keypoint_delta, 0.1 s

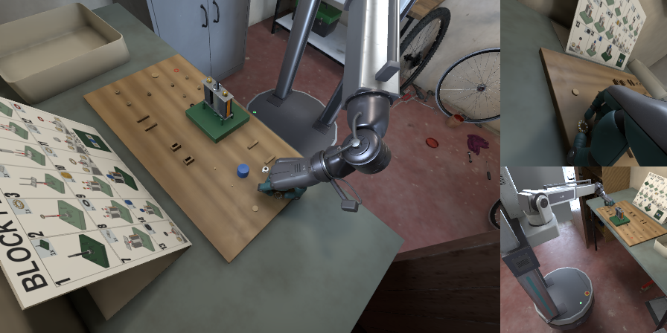R 125 514 217, -4 100 -1, -100 -4 7, 11, tips 18 27 103, 18 69 105, 6 36 87, -9 31 79, -18 32 70. Base. Camera 1325, 9 86 50, 99 -11 0

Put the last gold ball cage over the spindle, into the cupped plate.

R500502500495500501507500500t500504501i500495500m500500500r500500499l500500501 B500500500
